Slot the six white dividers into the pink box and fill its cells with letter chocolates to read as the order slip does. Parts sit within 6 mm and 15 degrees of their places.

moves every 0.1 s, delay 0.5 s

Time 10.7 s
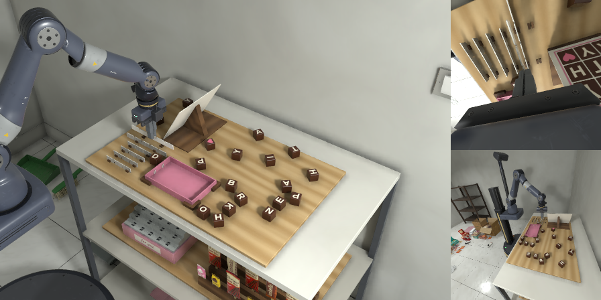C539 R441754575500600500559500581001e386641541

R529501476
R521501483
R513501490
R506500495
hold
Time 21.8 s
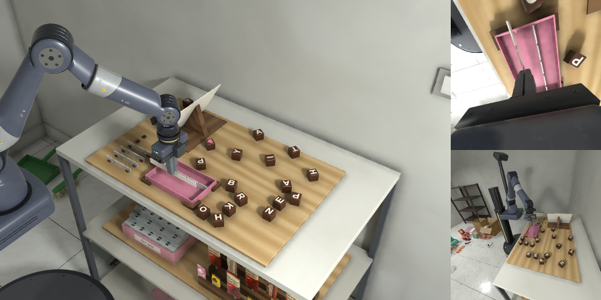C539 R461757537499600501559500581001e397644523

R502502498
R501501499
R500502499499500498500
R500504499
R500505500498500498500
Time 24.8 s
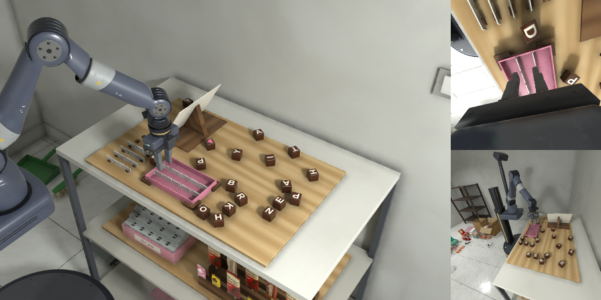C539 R452758549500600499559500581030e394642529

R475501529
R482500521
R489500512
R495500505
hold
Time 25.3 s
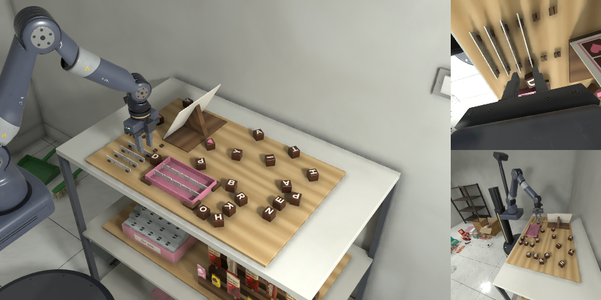C539 R434758570501600499559500581030e385639538

hold
hold
hold
hold
hold
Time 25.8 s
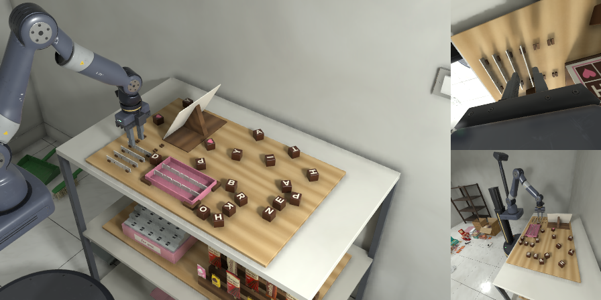C539 R427759578500600499559500581030e381639543

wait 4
R501503499
R502508500
R503515500
R503518500500500500486
R502515500
R500510500
R499505500
hold
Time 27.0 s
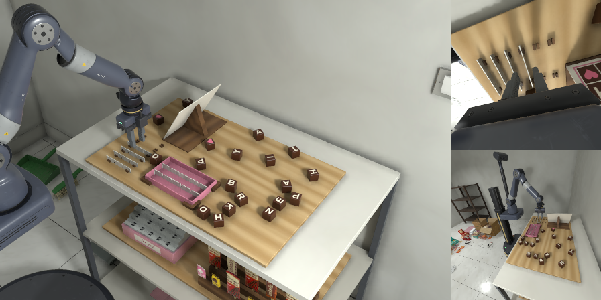C539 R428761578500600500559500581030e382640544

hold
R500499499501500500484
R500500499
hold
hold
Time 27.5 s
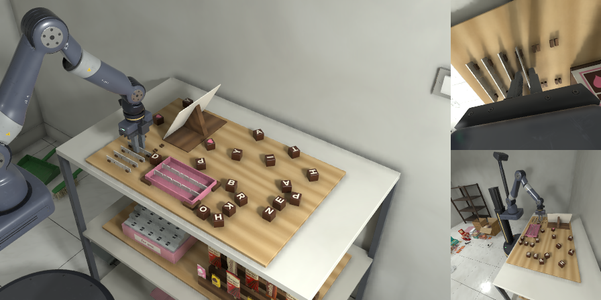C539 R429768578500600499559500581016e386643546

hold
hold
hold
hold
hold
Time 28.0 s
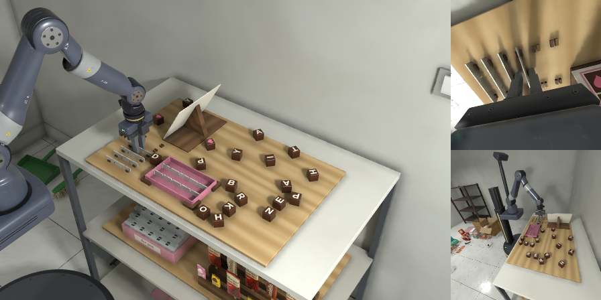C539 R429768578500600500559500581016e386643546

hold
R500493499
R500486499
R503478496500503500500
R508474491500508500500
R518478481500516500500
R527486472500525500500
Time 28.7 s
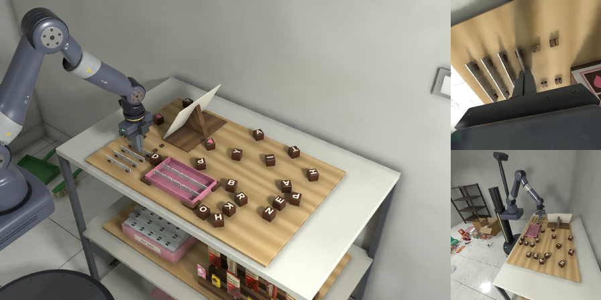C539 R429768578500600500559500581001e386643546

R534495465500532501500
R536500463500534500500
R537502462499534500500
R538502461499535500500
R539502461500536500500
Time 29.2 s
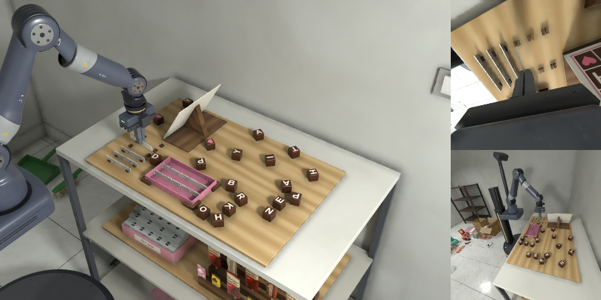C539 R433757574500600500569500573001e383639541

R538502462500535500500
R536502463500534500500
R536502464500534499500
R531501469500529499500
R524500475499523500500
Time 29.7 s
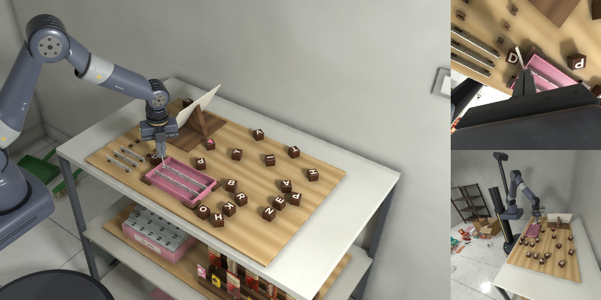C539 R453757555500600500598500517001e393642532

R516500483499516500500
R509500490500509500500
R504499495500505499500
hold
hold
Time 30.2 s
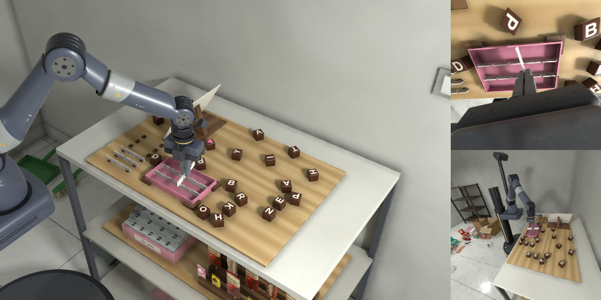C539 R473758535500600500590500456001e404650523

R499500500
hold
hold
hold
hold
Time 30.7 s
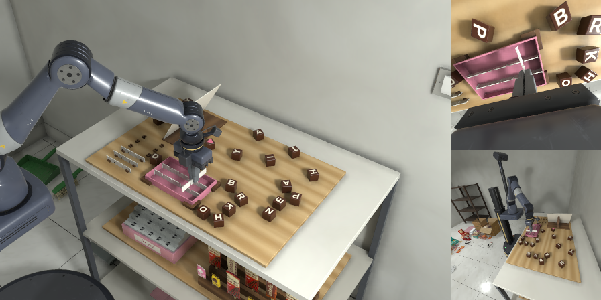C539 R478758530500600500581500441001e407653521

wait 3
R499499500
hold
hold
R499502500
R499505500
R499506500
R499507500
R499506499
R500505499
R500505500
R499506500
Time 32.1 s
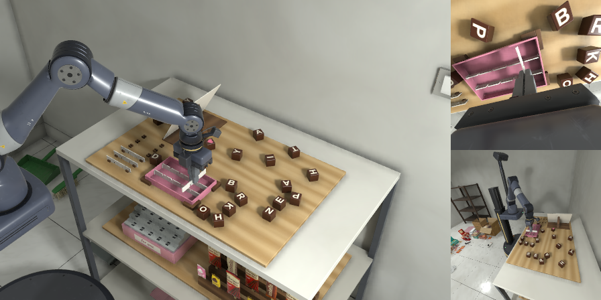C539 R478759530500600500581500441001e408653521

R499507500
R499507500
R499506500
R499505500
R500503500
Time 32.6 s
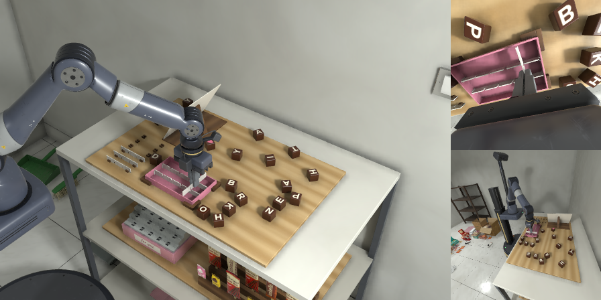C539 R478763530500600500581500441001e409655521

hold
hold
R499500500501500500511
hold
hold
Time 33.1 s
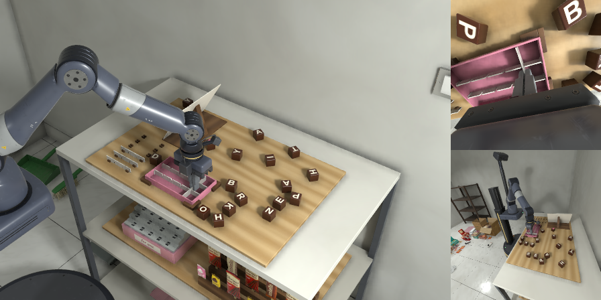C539 R478767530500600500581500441001e410657521

hold
R499496499
R499490499
R497484501500498500500
R494479505500495500500
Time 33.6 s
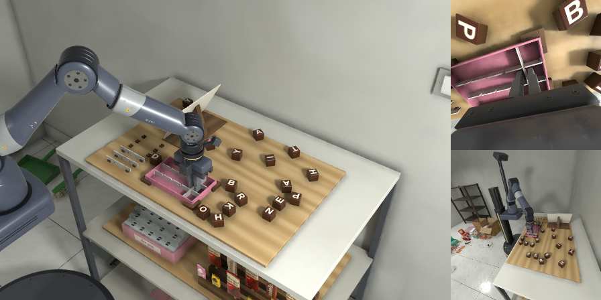C539 R478767530500600500581500441012e411657521

R485480511500488500518
R474486519500479500500
R465494526499472500500
R460498530499468500500
R457500532500465500500
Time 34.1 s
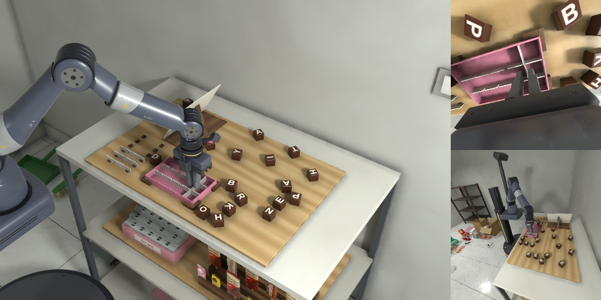C539 R477762531500600501582500443012e409655521

R456501533501464500500
R456501532500464500500
R456501532500464500500
R458501532500465500500
R458500532500465500500
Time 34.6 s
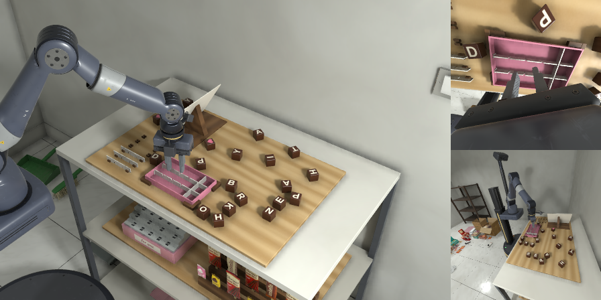C539 R461758543500600500599500486030e399646526

R462500528500469500500
R467501524501474501500
R476500518501480501500
R485500511500487500500
R492500505500493500500
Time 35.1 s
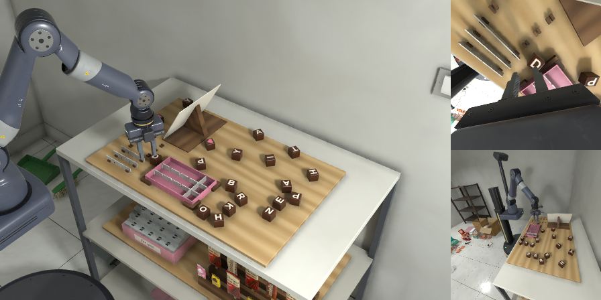C539 R437758561501600499586500552030e386638534

R497500502
hold
hold
R500499499
hold
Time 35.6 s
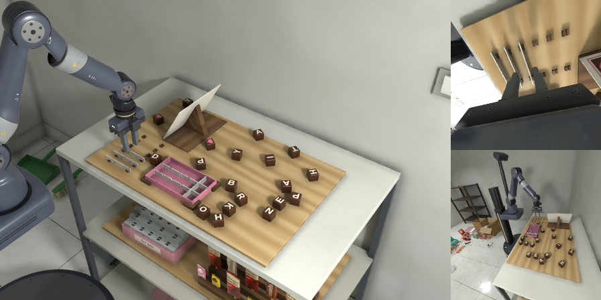C539 R423759571500600499559500581030e379636539

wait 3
R500504500
R500509501
R501514501
R501517501500500500486
R501515501
R500511500
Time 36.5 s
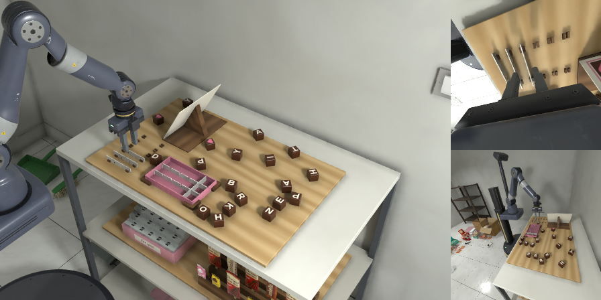C539 R423759571500600500559500581030e378636539

R500505499
hold
hold
R500499500500500500484
R500500500
